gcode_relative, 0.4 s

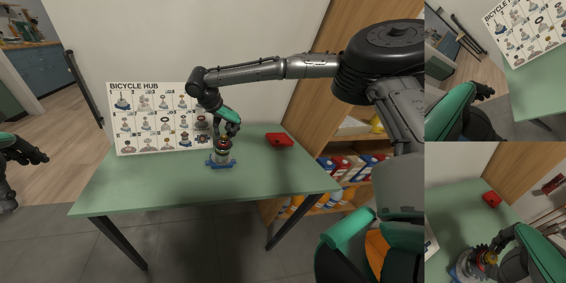R 511 -270 147, 0 0 -100, -8 -100 0, 25, tips 15 25 125, 24 64 126, 7 65 126, -10 43 56, -22 42 51. L 451 213 195, 0 0 -100, -100 0 0, 96, tips 15 12 123, 21 -106 124, 4 -106 125, -13 -107 122, -28 -104 102. Base. Camera 144 -37 445, 71 -36 -61, -41 -91 6

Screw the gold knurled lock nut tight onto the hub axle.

T1 G91 G1 X-0.6 Y1.1 Z-0.5 A0.1 B0.2 C48.0 S27.7
T1 M100 (thumb) 0.3 2.3 -0.2
T1 M100 (index) 0.0 1.0 0.2
T1 M100 (ring) 0.1 -2.3 4.1
T1 M100 (little) -0.8 -0.1 2.4
